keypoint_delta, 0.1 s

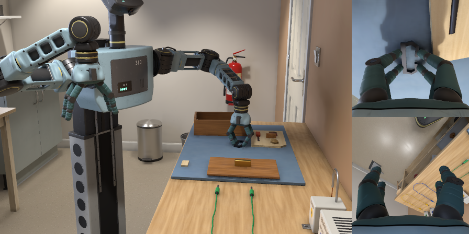R -238 259 1073, 0 100 0, 87 0 50, 112, tips 19 -66 131, 19 66 131, -19 66 131, -19 -66 131. L 273 546 1666, 0 100 0, 91 0 -41, 29, tips 18 21 130, 19 -24 131, -19 -23 131, -19 22 131. Base. Camera 1393, 0 25 97, 100 1 0

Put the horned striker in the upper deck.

R500500500 L501486501487499505515499493t500488496i500521493m500522492r500480493 B500500500
